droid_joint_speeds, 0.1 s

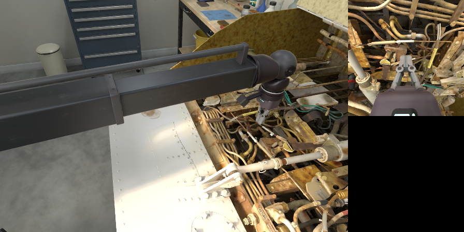R joints -51 305 301 0 -90 -1, 737 841 1023, 0 0 -100, -79 61 0, 0. Torso joints 718. Camera 755 248 1502, -37 65 -66, 87 50 1

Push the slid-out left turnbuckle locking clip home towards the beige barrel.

[0.00, 0.000, 0.000, 0.00, 0.00, 0.00, 1.00, -0.099]
